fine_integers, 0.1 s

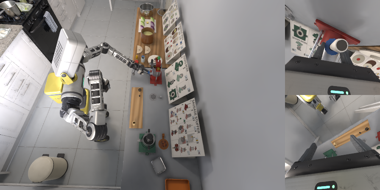R 260 -120 380, 0 1 -100, 50 87 1, 110. L 649 266 71, 84 -26 -49, 16 96 -23, 47. Base. Camera 436 -575 1161, 9 47 -88, 99 -14 3
26025,-11971,38034,8115,30346,84,11000,64889,26594,7107,377,20954,-3399,4717,0,0,0

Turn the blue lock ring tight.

26026,-11968,38034,8117,30346,84,11000,64868,26468,7022,1651,20878,-1206,4132,8,3,0
